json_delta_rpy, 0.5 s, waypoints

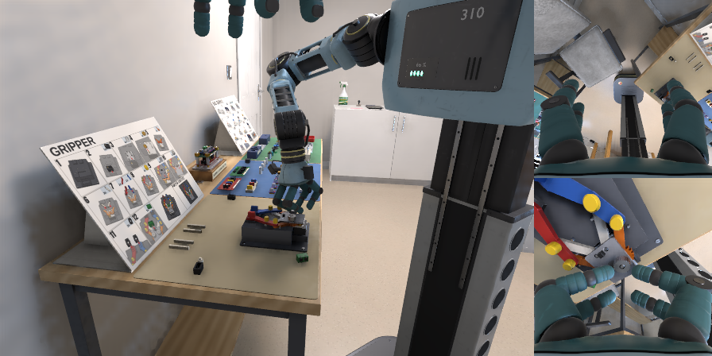R 278 -208 64, -4 19 -98, -97 -23 0, 18, tips 19 -17 109, 19 17 109, -19 17 109, -19 -17 109. L 563 87 448, 0 0 -100, 0 -100 0, 112, tips 19 66 131, 19 -66 131, -19 -66 131, -19 66 131. Base. Camera 695 350 401, -47 -82 -33, -87 50 0

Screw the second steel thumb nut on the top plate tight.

{"right": {"position": {"x": -16.7, "y": -18.8, "z": 0.2}, "rotation": {"roll": 0.1, "pitch": 0.3, "yaw": 70.4}, "thumb": {"thumb_x": 0.0, "thumb_y": -0.7, "thumb_z": -0.1}, "index": {"index_x": 0.0, "index_y": -0.1, "index_z": 0.1}, "middle": {"middle_x": 0.0, "middle_y": -0.6, "middle_z": 0.0}, "ring": {"ring_x": 0.0, "ring_y": 0.0, "ring_z": 0.1}}, "left": {"position": {"x": -0.1, "y": 0.0, "z": -0.1}, "rotation": {"roll": -0.1, "pitch": 0.0, "yaw": 0.0}}, "base": {"forward": 0.1, "left": 0.0, "turn_left": 0.0}}
